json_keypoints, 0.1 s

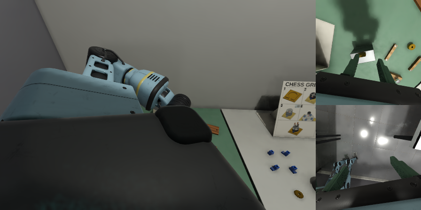R 350 -508 434, 0 0 -100, 0 -100 0, 110. L 264 388 111, 0 1 -100, 98 -20 0, 47. Base. Head 70 40. Camera 78 80 624, 26 72 -64, 94 -34 0
{"right": {"points": [350.0, -507.4, 554.0, 350.4, -442.6, 433.9, 350.2, -572.6, 434.2]}, "left": {"points": [263.4, 386.5, 231.5, 296.4, 381.4, 111.5, 231.2, 394.6, 111.5]}, "base": [0.0, 0.0, 0.000], "head": [1.220, 0.700]}

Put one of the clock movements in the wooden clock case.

{"right": {"points": [350.0, -507.9, 554.0, 350.4, -443.1, 433.9, 350.2, -573.1, 434.1]}, "left": {"points": [260.3, 386.5, 230.5, 293.6, 383.8, 110.5, 227.6, 392.4, 110.5]}}
